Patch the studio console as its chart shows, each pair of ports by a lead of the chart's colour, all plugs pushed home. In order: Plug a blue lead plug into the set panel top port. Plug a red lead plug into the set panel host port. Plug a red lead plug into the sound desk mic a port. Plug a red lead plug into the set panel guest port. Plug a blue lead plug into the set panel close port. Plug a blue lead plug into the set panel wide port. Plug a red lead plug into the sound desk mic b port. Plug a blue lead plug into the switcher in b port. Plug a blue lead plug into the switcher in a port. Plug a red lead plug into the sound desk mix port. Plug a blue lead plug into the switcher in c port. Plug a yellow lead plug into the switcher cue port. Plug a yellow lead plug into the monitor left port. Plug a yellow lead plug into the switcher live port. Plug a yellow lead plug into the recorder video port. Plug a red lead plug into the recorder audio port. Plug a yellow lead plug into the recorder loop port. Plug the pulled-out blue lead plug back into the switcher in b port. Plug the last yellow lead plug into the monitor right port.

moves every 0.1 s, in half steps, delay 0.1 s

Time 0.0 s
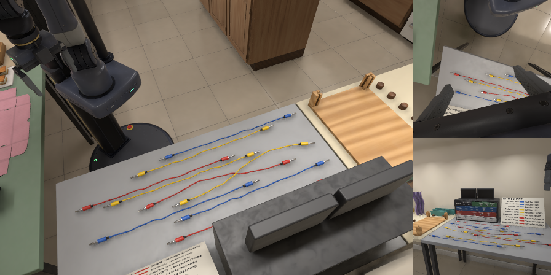C555 R379623393500600500557500582110e358560475

hold
B501502498
B505508494
B509515488
B514522481
B519530474
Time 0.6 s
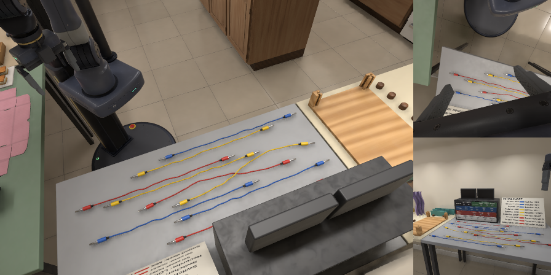C555 R382623395500600501560500580110e364560478

B523536469
B526542464
B529546461
B532550457
B535553454
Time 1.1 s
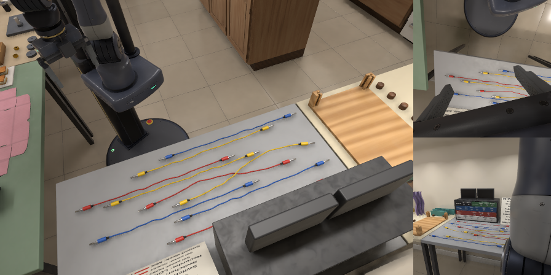C555 R397623401500600501571500571110e391560485

B537555452
B538557450
B538558450
B538559450
R502500499 B536556452
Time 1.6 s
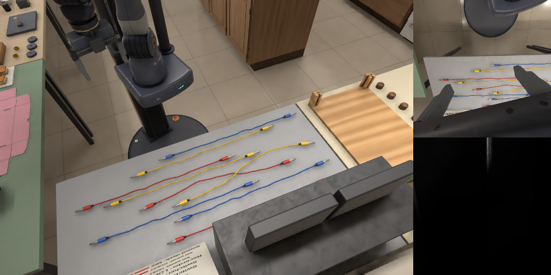C555 R419623405500600500582500557110e427560489

B535554453
B533550457
B531547460
B527541464
B522535469
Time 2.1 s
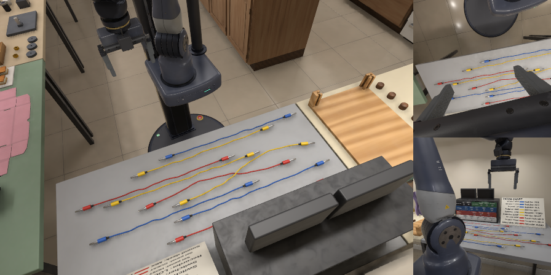C555 R437623405500600501591500542110e459560486

B518529475
B514523481
B510516487
B505508493
hold
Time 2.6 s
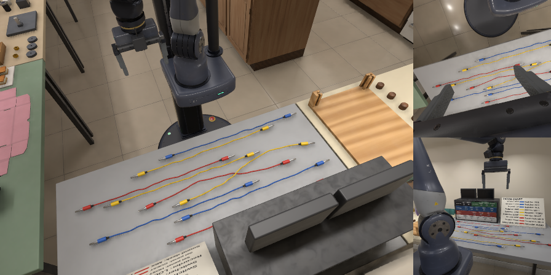C555 R444623404500600501593500537110e471560484

hold
hold
hold
hold
R500508500e500508500
R500520500e500520500
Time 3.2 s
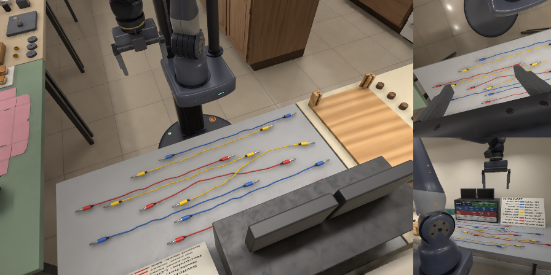C555 R443624404500600501593500536110e471561484

R500532500e500534500
R500542500e500540500
R500552500e499542498
R499548498e500540500
R498542501e500540500
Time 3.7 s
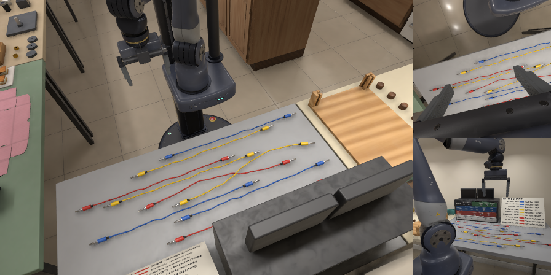C555 R444635404500600501593500536110e471569484

R498538501e500540500
R500540500e500540500
R500540500e500540500
R500540500e500540500
R500538500e500540500
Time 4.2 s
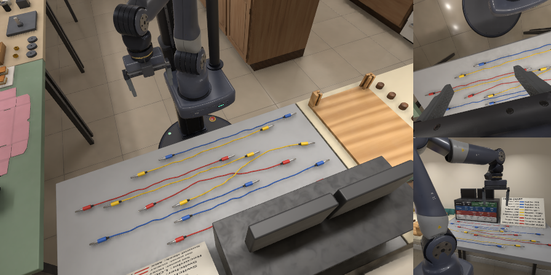C555 R443647404500600501593500536110e471582484

R500538500e500540500
R500538500e500540500
R500540500e500540500
R500536500e500540500
R500526500e500540500
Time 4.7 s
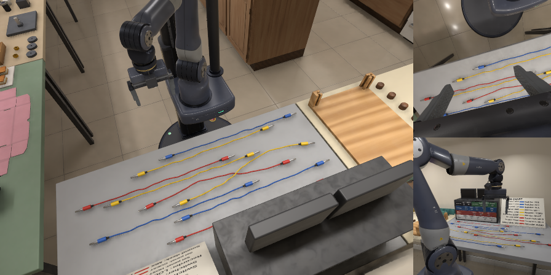C555 R443658404500600501593500536110e471593484

R500514500e500526500
hold
hold
hold
hold
R501502497500498500460
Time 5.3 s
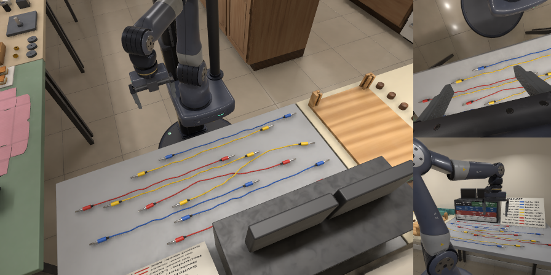C555 R444660404500600501593500536110e471596484

R520510486495486498460
R539518471488472495460
R553524462487466493460
R559528457487466493460
R564532454489466492460
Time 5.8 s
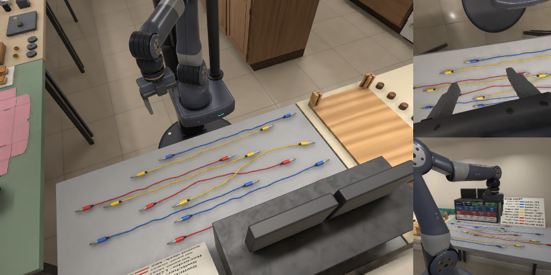C555 R453664398504600494584500555076e470596483

R566532453488466490460
R566532453488466490463
R564532454490466489500
R564532454491464487500
R564532454491464487500
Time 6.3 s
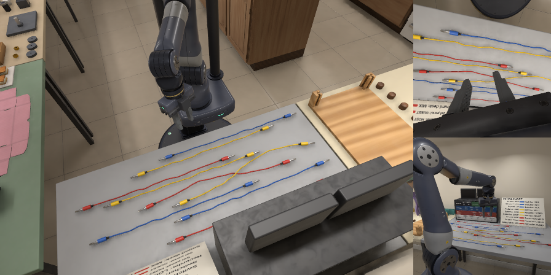C555 R471673385516598488562500579031e468596474

R566532453491466487500
R564532454491466487500
R562534453493466486500
R562534453495466485500
R564534454495466487500
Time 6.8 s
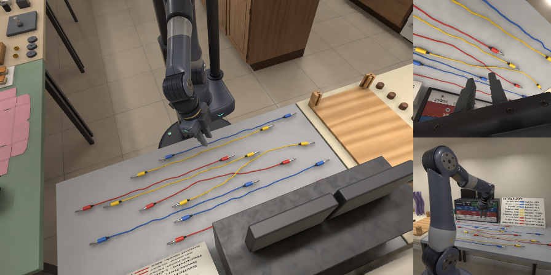C555 R489682373532594489532499595025e468598457

R562534455495466487500
R562536455497466486500
R561536456497466486500
R560536459499466485500
R556536460499466485500
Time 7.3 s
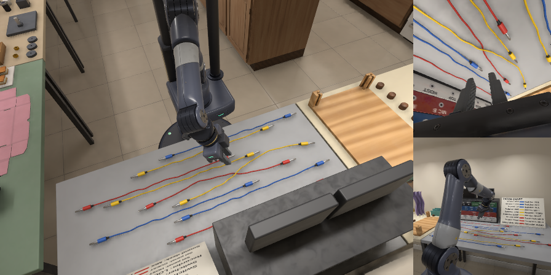C555 R507692361546589500500500600025e472605435

R549538464501466484500
R540534473502468486500
R525526483501474488500
R512516492501484493500
R505506497500492496500
